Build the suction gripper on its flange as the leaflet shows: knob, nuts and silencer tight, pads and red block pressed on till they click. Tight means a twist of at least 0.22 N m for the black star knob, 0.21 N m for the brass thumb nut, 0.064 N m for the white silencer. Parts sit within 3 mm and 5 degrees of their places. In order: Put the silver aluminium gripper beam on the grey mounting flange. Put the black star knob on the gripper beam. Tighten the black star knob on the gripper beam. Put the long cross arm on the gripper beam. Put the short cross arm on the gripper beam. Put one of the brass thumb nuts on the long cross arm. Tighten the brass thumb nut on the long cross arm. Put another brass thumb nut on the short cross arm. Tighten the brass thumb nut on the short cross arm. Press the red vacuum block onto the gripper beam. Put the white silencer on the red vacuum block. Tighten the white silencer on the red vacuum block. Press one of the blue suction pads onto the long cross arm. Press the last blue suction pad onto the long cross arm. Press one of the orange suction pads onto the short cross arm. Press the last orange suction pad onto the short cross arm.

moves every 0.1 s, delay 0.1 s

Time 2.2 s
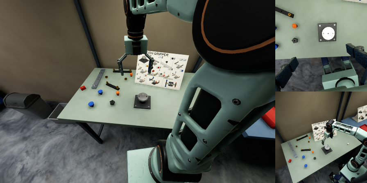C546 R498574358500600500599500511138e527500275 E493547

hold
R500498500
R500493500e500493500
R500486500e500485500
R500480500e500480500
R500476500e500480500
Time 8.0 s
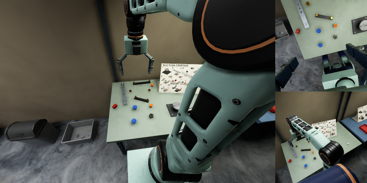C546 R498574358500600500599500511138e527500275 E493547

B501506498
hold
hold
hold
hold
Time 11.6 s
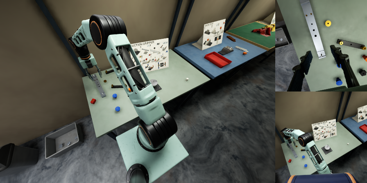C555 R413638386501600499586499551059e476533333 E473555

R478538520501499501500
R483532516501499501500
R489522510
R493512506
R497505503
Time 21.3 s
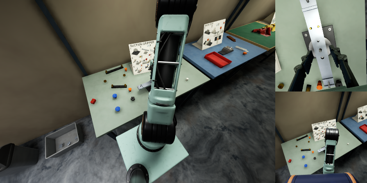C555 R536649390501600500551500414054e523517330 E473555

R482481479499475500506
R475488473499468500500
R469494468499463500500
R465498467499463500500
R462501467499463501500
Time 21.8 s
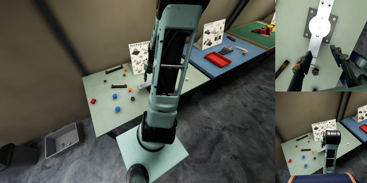C555 R523642376501600501589499454060e521508317 E473555

R459505469499462501500
R459510471499462500500
R459519474499462500500
R461526477500463501500
R467528481500468501500
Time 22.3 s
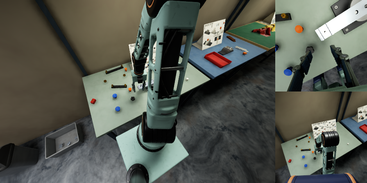C555 R500648360501600500597499526060e516506312 E473555

R473525485499473501500
R482518491499482501500
R490511495500490501500
R495505498500495501500
hold
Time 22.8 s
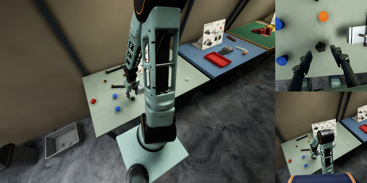C555 R490659355500600500580500560060e511510320 E473555

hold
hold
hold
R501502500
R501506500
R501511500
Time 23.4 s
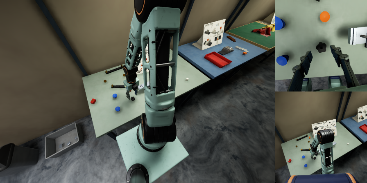C555 R489659355500600500580500560060e511511321 E473555

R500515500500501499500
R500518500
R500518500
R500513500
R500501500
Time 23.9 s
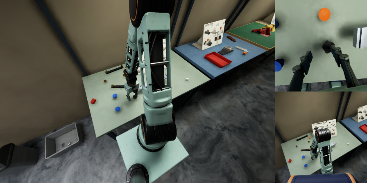C555 R490666355501600500581499559060e507515326 E473555

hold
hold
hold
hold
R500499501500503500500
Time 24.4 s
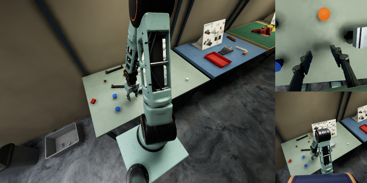C555 R490667355501600500581499559060e507515327 E473555

R502497502501507499500
R504496503503513498500
R505495504505519498500
R507496505507526498500
R509497507509531498500
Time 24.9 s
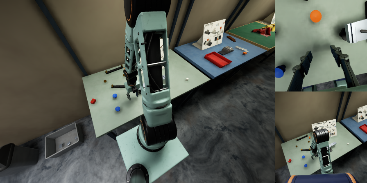C555 R491665356503600504590496543060e503514324 E473555

R509498507510532498500
R509499507510533499500
R510500507511533500500
R510500507511532501500
R507500507510527501500
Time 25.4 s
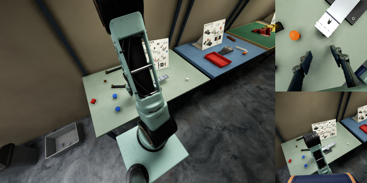C555 R496664360511598518598493481060e487514316 E473555

R506500505508521501500
R505500503506514501500
R503500502504508501500
hold
hold
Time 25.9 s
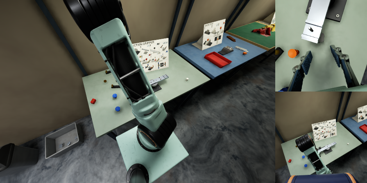C555 R499664362516595526585501447060e478516313 E473555

R500500500
hold
hold
R500501500500500499500
R501502501501501499500
R502504503503501498500
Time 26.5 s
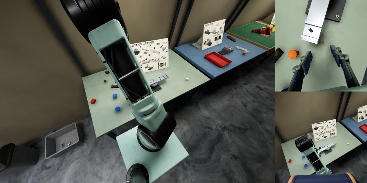C555 R499664362517595527585500447060e477516313 E473555

R503505504505500497500
R503506505506500496500
R505506506507500495500
R506507508508500495500
R506507508508500495500
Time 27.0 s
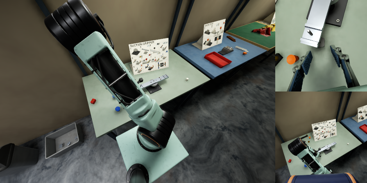C555 R501667365523590536584500446060e466523311 E473555

R506507508507500495500
R506505508506500496500
R506504508504500498500
R505503506502500499500
R503502505501500499500
